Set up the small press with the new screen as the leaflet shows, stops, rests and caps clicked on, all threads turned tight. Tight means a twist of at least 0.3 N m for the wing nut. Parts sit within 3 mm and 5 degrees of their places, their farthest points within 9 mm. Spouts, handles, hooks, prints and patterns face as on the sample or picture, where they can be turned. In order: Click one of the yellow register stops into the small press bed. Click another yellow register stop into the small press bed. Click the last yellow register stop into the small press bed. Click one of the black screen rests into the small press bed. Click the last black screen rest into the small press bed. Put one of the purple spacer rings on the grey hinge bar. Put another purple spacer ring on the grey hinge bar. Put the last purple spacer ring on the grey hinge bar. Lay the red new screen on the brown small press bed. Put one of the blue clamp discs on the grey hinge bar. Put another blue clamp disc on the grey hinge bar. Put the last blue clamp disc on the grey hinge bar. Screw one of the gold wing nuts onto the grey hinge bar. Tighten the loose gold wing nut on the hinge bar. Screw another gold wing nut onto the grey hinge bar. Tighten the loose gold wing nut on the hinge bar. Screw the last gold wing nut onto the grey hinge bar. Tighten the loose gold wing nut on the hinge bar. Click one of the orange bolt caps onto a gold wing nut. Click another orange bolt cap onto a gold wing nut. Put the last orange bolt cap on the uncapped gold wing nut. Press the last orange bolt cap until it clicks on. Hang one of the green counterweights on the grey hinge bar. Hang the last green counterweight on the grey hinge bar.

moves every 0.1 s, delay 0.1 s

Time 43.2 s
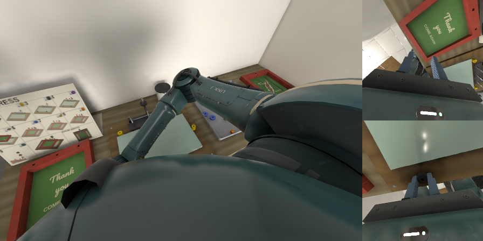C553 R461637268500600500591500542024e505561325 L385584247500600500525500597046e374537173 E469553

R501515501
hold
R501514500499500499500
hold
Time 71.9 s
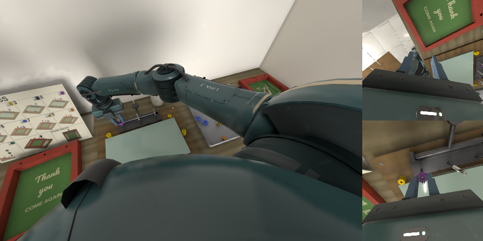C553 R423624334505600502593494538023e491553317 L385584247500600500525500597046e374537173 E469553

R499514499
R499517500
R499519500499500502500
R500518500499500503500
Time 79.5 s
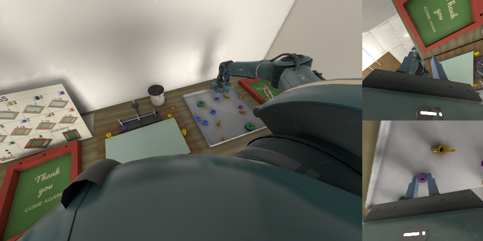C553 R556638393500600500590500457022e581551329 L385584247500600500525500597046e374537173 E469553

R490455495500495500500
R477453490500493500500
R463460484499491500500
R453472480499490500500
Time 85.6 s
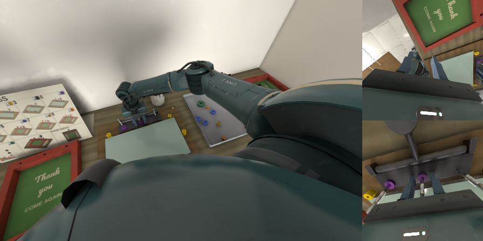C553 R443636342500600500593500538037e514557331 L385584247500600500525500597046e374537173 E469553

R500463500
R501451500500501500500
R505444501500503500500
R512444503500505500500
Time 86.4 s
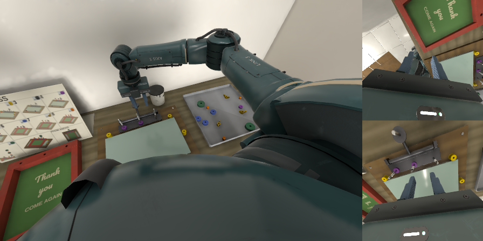C553 R455603345500600500596500529037e530540338 L385584247500600500525500597046e374537173 E469553

R560510514500511499500
R559512514499511499500
R559514514499512499500e552501493
R559513514500512500500e552499489
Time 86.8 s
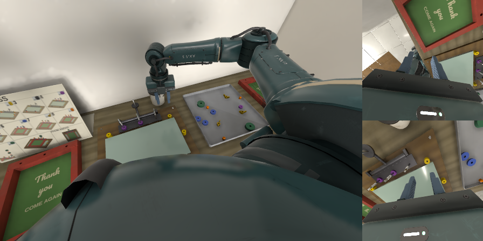C553 R481606351500600500599500513037e555541339 L385584247500600500525500597046e374537173 E469553

R559512514500512500500
R560513513500512499500
R559513514500512499500
R559513514500512500500
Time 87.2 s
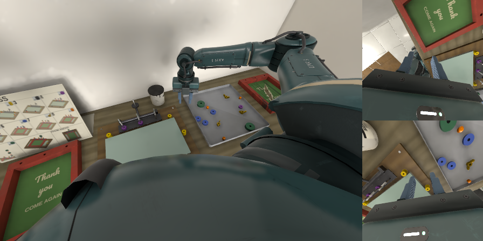C553 R509612358500600500600500493037e581542330 L385584247500600500525500597046e374537173 E469553

R559512514500512500500
R559512514500512500500
R559512514500512500500
R559512513500512500500
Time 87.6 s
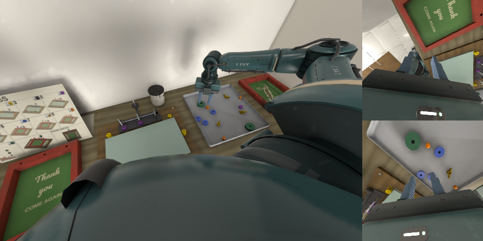C553 R535617364500600500597500475037e596542320 L385584247500600500525500597046e374537173 E469553

R558512514500511499500
R559512514500511499500
R559512514500510500500
R559513513500510500500
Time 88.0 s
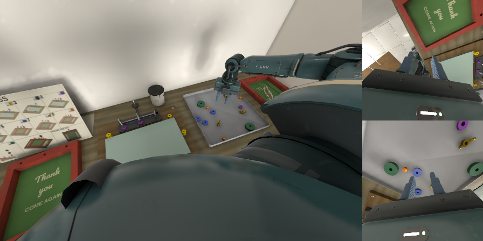C553 R557622369500600500592500461037e602542314 L385584247500600500525500597046e374537173 E469553

R556513512500509500500
R552513512500508500500
R542514510500507499500
R532515508500505499500
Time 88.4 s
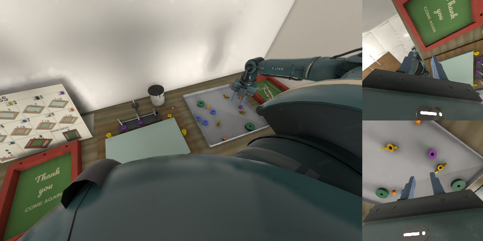C553 R584628375499600500585500447037e605542310 L385584247500600500525500597046e374537173 E469553

R519514505
R510512502
R504507501
hold
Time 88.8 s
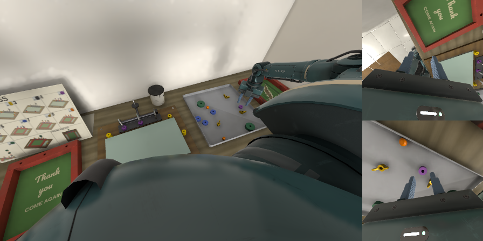C553 R591634376500600499583500445037e604544311 L385584247500600500525500597046e374537173 E469553

hold
hold
hold
R500504500
R501509501
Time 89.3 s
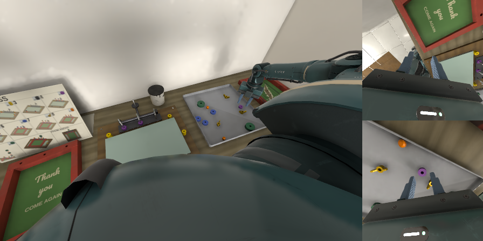C553 R591635377500600500583500445037e604544312 L385584247500600500525500597046e374537173 E469553

R501512501
R500513500
R500512500e495501506
R500511500
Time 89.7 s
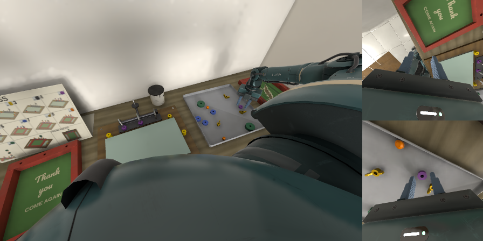C553 R592640377500600499583500445037e602545314 L385584247500600500525500597046e374537173 E469553

R499506501
hold
R500500500
hold
R500500500500500500462
hold
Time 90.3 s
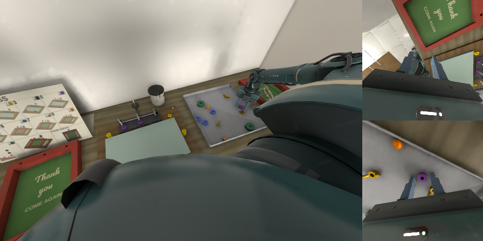C553 R591642377500600500583500445037e601545315 L385584247500600500525500597046e374537173 E469553

hold
hold
hold
hold
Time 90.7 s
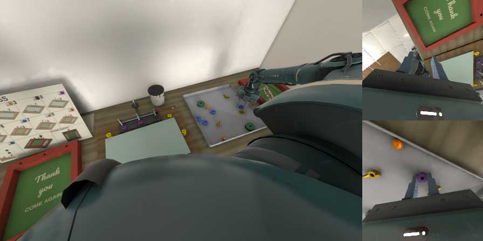C553 R591642377500600500583500445022e601545315 L385584247500600500525500597046e374537173 E469553

R500498500
R500490500
R499479500
R493465499500498500500
R484456496500494500500
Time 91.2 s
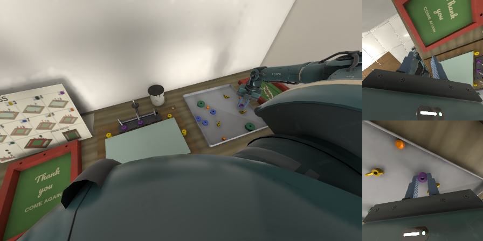C553 R591636377500600500584500445022e604543311 L385584247500600500525500597046e374537173 E469553

R467460493500491500500
R452470490500490500500
R443480489499488500500
R440487488499487500500
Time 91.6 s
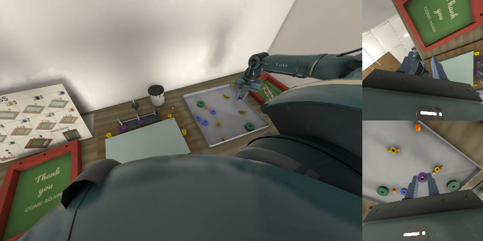C553 R575620374500600501590500457022e605540310 L385584247500600500525500597046e374537173 E469553

R438491488500487500500
R438492488500487501500
R439491488500486501500e479500522
R439491488500485500500e475498524
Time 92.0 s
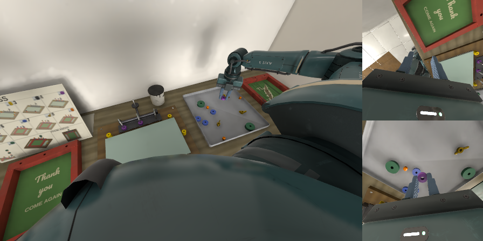C553 R552616369500600500596500473022e601541315 L385584247500600500525500597046e374537173 E469553

R439491488500485500500
R439492488499486500500
R439491488499486500500
R439491488500486501500
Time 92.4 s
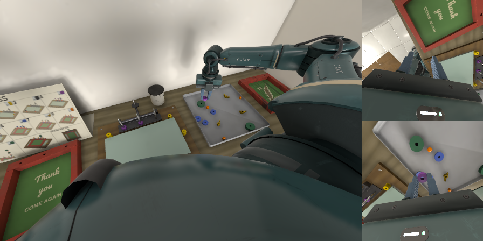C553 R526612364501600500600499495022e589541326 L385584247500600500525500597046e374537173 E469553

R439491488500486501500
R439492487500486500500e454498519
R439491487500487500500e449495517
R439491488500488500500
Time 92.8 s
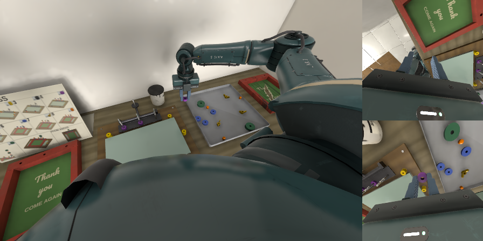C553 R496608358501600500598499518022e564541337 L385584247500600500525500597046e374537173 E469553

R441492488500489501500
R445494488500490501500
R454498490500492500500
R463503493500494500500
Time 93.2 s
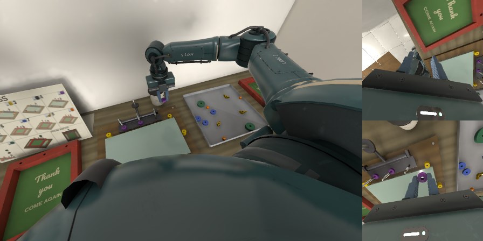C553 R472605353500600500594500534022e543540340 L385584247500600500525500597046e374537173 E469553

R477508496500496501500
R488509498
R496506499
hold
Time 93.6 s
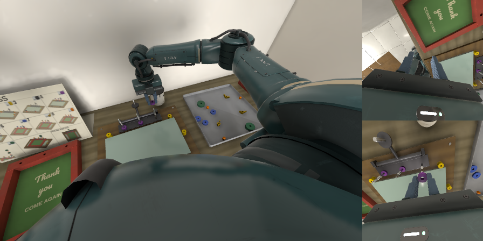C553 R463608351500600500593500538022e537542339 L385584247500600500525500597046e374537173 E469553

hold
hold
hold
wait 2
R501509500
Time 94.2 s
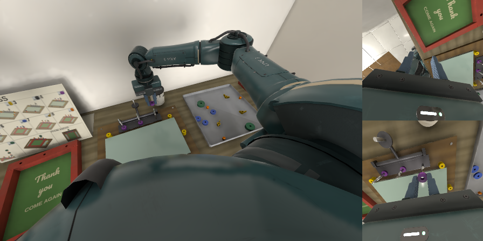C553 R463608351500600500593500538022e537542339 L385584247500600500525500597046e374537173 E469553

R501518499
R501522499
R500520499501500500500
R500519499501500499500
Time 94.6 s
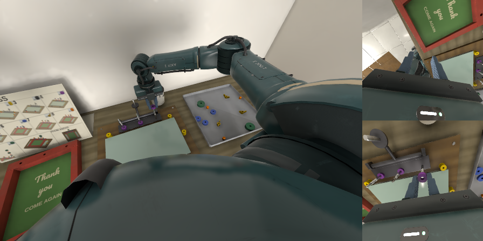C553 R463615351500600500593500538022e536545339 L385584247500600500525500597046e374537173 E469553

R499518500501500497500
R499516500501500496500
R498513499502500497500
R499508500
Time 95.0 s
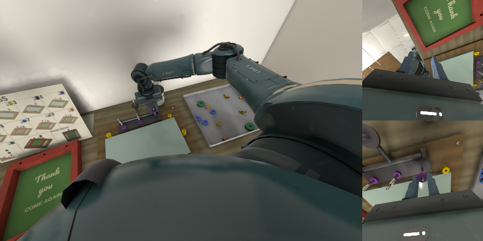C553 R463623351505600502592495538022e533549338 L385584247500600500525500597046e374537173 E469553

hold
hold
hold
R499504500
R499509500
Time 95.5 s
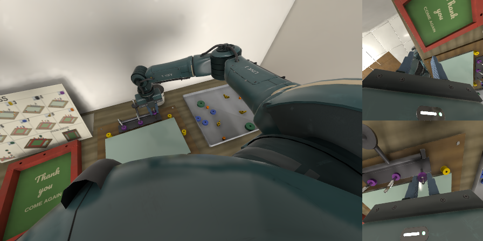C553 R463624351505600502592495538022e532550338 L385584247500600500525500597046e374537173 E469553

R499514500
R499517500
R499518500499500502500
R500518501499500503500
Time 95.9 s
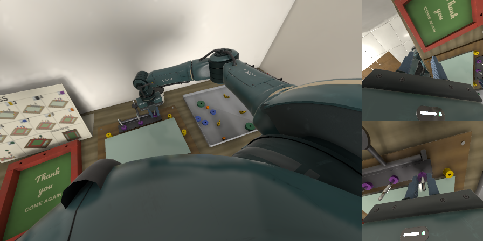C553 R463630350505600502593495538022e531552337 L385584247500600500525500597046e374537173 E469553

R501516501499500503500
R501512501499500503500
R501506501
hold
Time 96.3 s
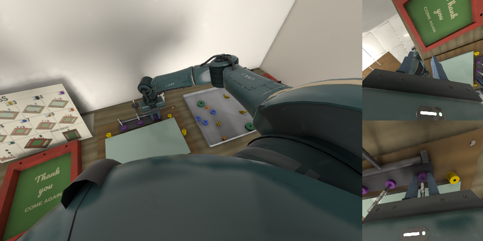C553 R463636351500600500593500538022e533556337 L385584247500600500525500597046e374537173 E469553

hold
R500500501500500500525
hold
hold
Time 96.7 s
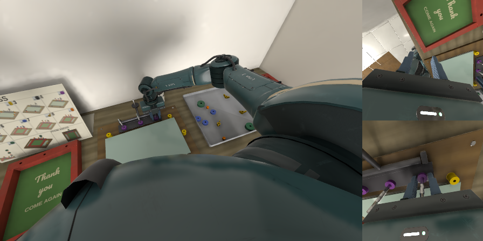C553 R463636351500600500593500538037e533556337 L385584247500600500525500597046e374537173 E469553

R500500499
hold
hold
R500495500 L497503504500499500500
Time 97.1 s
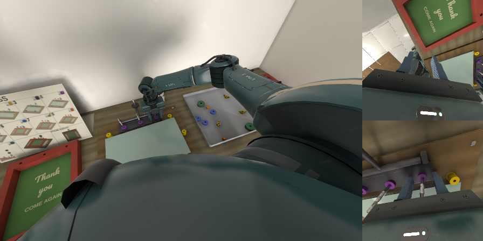C553 R463636351500600500593500538047e533556337 L385584247500600500525500597046e374537173 E469553

R500485500 L492507512500497500500
R500470500 L485513523500493500500
R500455500 L477520535500489500500
R503445500 L471525543500486500500
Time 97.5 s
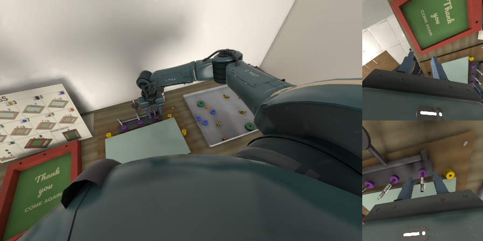C553 R463627351500600500593500538047e534553338 L381588254500600500518500598046e372538178 E469553

R507441500 L469527547500484501500
R521450499 L468528549500482501500e492505548
R540469498e541480502 L468527550501481501500e496506550
R555491497 L468527549501481501500
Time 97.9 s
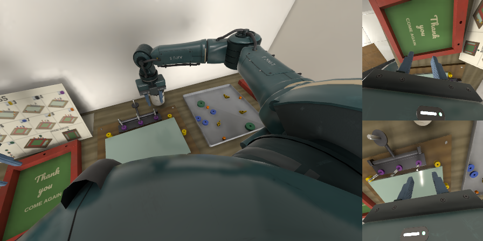C553 R473604350500600501593500538047e547540340 L366601278501600499490501599046e368541203 E469553

R559510497 L468529549501482501500
R559523497 L469532546501482501500
R558528498 L472534543500484501500
R557529497 L477536534500486501500
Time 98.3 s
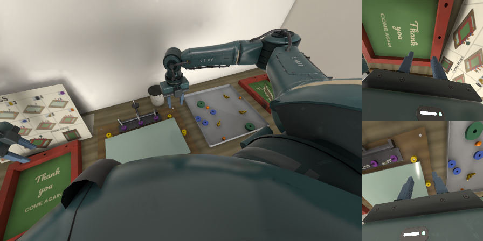C553 R498611349500600500593500538047e571542335 L353615297501600499464501593046e372548226 E469553

R556529497 L484535524501489501500
R555529497 L490529513501493501500
R553529497 L495521506
R546528498 L498513503
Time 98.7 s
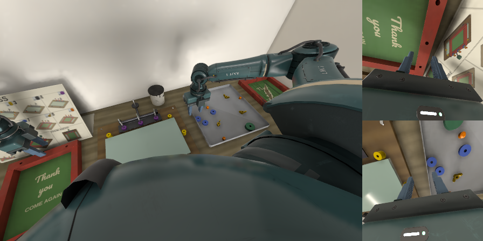C553 R521624347499600500593501538047e589544325 L349627304501600500454501589046e377555237 E469553

R536526498500500499500 L499506501
R524521499
R513517499
R505511500
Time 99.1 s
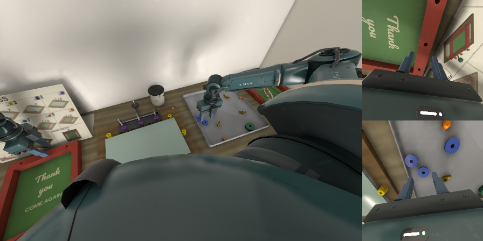C553 R532633347500600500593500538047e595546320 L348629305500600500454500589046e378555238 E469553

R502505500
hold
hold
hold
hold
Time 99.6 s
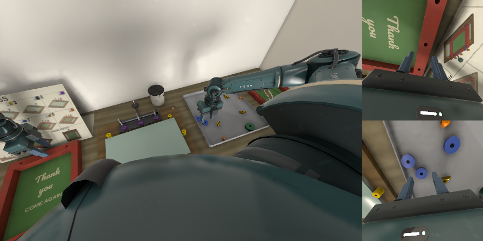C553 R533634347500600500593500538047e595546320 L348629305500600500454500589046e378555238 E469553

hold
R499500500
hold
R499500501
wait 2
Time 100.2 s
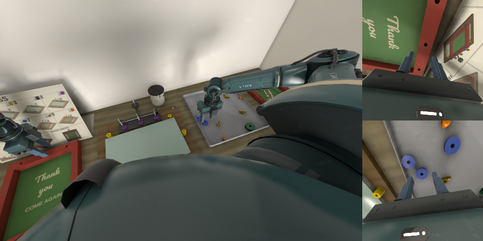C553 R533634347500600500593500538047e595546320 L348628305500600500454500589046e378555238 E469553

L501507502
L501515503
L501522502
L500524501
